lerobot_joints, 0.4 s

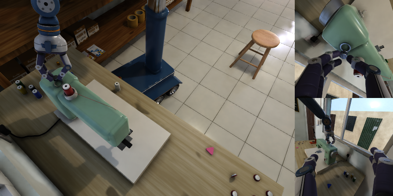R joints 153 15 128 109 -63 -89, 557 -71 461, 56 82 -10, 81 -52 27, 126, tips 0 -75 146, 12 74 147, -12 74 147. L joints 135 12 80 -34 -34 -16, 697 367 318, 35 23 -91, -83 53 -19, 12, tips 0 15 145, 12 -17 147, -12 -12 146. Torso joints 798. Camera 709 879 813, -36 -41 -84, -78 62 3
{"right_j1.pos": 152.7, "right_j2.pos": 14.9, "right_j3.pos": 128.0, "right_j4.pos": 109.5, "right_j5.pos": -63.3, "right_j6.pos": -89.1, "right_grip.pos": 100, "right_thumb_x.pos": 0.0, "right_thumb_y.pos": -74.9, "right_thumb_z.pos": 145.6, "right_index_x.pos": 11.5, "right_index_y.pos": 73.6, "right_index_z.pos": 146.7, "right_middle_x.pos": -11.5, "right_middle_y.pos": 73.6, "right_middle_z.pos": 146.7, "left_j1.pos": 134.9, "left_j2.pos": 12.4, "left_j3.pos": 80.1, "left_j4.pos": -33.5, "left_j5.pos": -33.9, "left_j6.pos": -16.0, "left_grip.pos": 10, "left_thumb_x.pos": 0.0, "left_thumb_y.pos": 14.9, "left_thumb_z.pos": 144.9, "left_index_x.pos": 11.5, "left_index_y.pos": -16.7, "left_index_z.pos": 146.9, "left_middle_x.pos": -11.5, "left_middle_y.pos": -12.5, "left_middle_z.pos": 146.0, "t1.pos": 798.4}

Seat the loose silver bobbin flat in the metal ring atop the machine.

{"right_j1.pos": 152.7, "right_j2.pos": 14.9, "right_j3.pos": 128.0, "right_j4.pos": 109.5, "right_j5.pos": -63.3, "right_j6.pos": -89.1, "right_grip.pos": 100, "right_thumb_x.pos": 0.0, "right_thumb_y.pos": -74.9, "right_thumb_z.pos": 145.6, "right_index_x.pos": 11.5, "right_index_y.pos": 73.6, "right_index_z.pos": 146.8, "right_middle_x.pos": -11.5, "right_middle_y.pos": 73.6, "right_middle_z.pos": 146.8, "left_j1.pos": 134.6, "left_j2.pos": 12.3, "left_j3.pos": 79.8, "left_j4.pos": -33.3, "left_j5.pos": -33.8, "left_j6.pos": -16.0, "left_grip.pos": 7, "left_thumb_x.pos": 0.0, "left_thumb_y.pos": 12.5, "left_thumb_z.pos": 144.1, "left_index_x.pos": 11.5, "left_index_y.pos": -12.7, "left_index_z.pos": 145.9, "left_middle_x.pos": -11.5, "left_middle_y.pos": -13.1, "left_middle_z.pos": 146.2, "t1.pos": 798.4}
